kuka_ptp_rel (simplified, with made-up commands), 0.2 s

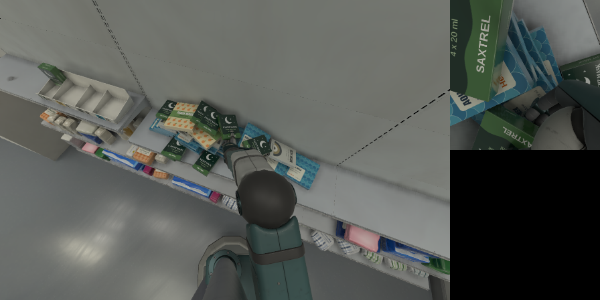R joints -100 58 91 -16 -158, -32 709 165, 6 99 -13, -28 -11 -95, 19, tips 15 28 124, 21 62 125, 4 61 125. Torso joints 938. Base. Head 90 62. Camera -60 238 890, 0 47 -88, 100 0 0

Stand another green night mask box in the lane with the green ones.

PTP_REL {A1 0.06, A2 -1.74, A3 1.86, A4 -0.14, A5 -0.04}
GRIP(1.5)
SET_thumb({thumb_x 0.8, thumb_y 12.1, thumb_z -4.7})
SET_index({index_x -0.5, index_y -8.3, index_z -3.4})
SET_middle({middle_x 1.0, middle_y -5.6, middle_z -2.3})
